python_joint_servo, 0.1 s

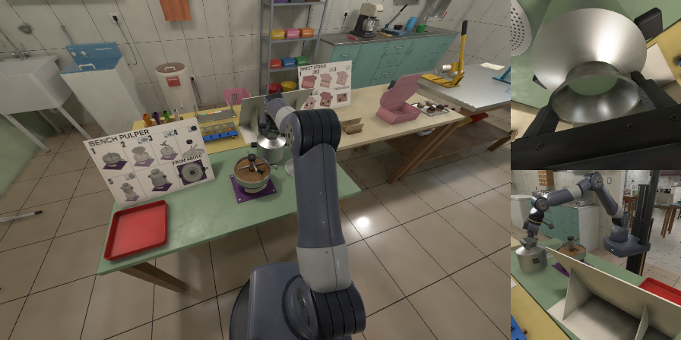R joints -11 52 50 -8 55 -161, 735 109 151, 41 -3 -91, 8 100 0, 93. Torso joints 431. Camera 21 158 675, 66 3 -75, 5 -100 0
arm.servo_j([-0.197, 0.911, 0.864, -0.139, 0.954, -2.805])
arm.gripper.move(0.093)
torso.move(0.431)

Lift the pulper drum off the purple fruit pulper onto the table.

arm.servo_j([-0.201, 0.918, 0.880, -0.150, 0.934, -2.788])
arm.gripper.move(0.080)
